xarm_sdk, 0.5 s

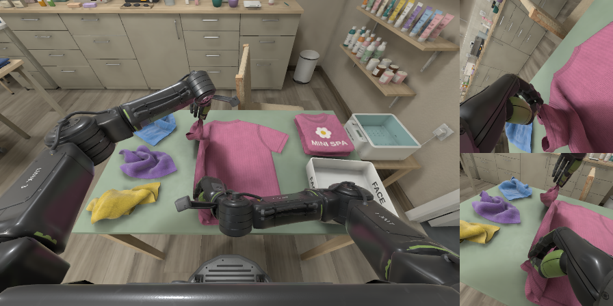R 319 98 66, 0 47 -88, 100 4 2, 0, tips 15 46 121, 23 57 125, 4 57 124, -12 53 122, -27 54 109. L 625 108 126, -1 27 -96, -100 7 3, 0, tips 16 -51 119, 22 -56 124, 4 -57 124, -12 -53 121, -28 -55 109. Base. Head 0 52. Camera 99 0 580, 61 0 -79, 0 -100 0
right.set_servo_cartesian([318.5, 97.5, 66.4, 178.7, -28.1, 92.8])
right.set_gripper_position(0)
right.move_thumb(15.3, 46.2, 121.4)
right.move_index(22.7, 57.1, 125.2)
right.move_middle(4.3, 57.0, 124.2)
right.move_ring(-12.3, 52.6, 121.9)
right.move_little(-27.3, 54.0, 109.5)
left.set_servo_cartesian([625.3, 107.7, 125.8, 178.3, 15.6, -94.4])
left.set_gripper_position(0)
left.move_thumb(15.6, -51.1, 119.0)
left.move_index(22.4, -55.8, 124.3)
left.move_middle(4.1, -57.0, 124.4)
left.move_ring(-12.4, -52.9, 121.4)
left.move_little(-27.7, -55.1, 109.2)
base.move(0.0, 0.0, 0.0)
head.move(-0.1, 51.9)

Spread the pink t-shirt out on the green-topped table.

right.set_servo_cartesian([318.7, 87.8, 66.8, 178.6, -31.2, 92.8])
right.move_thumb(18.7, 69.5, 108.5)
right.move_index(20.0, 39.0, 117.2)
right.move_middle(4.7, 50.7, 120.9)
right.move_ring(-12.3, 53.2, 121.8)
right.move_little(-27.2, 53.9, 109.5)
left.set_servo_cartesian([625.5, 86.7, 125.1, 178.0, 17.5, -96.6])
left.move_thumb(18.5, -68.1, 109.2)
left.move_index(20.3, -41.6, 118.2)
left.move_middle(4.7, -49.6, 121.0)
left.move_ring(-12.5, -52.9, 121.4)
left.move_little(-27.6, -55.0, 109.2)
base.move(-0.1, -0.1, 0.0)
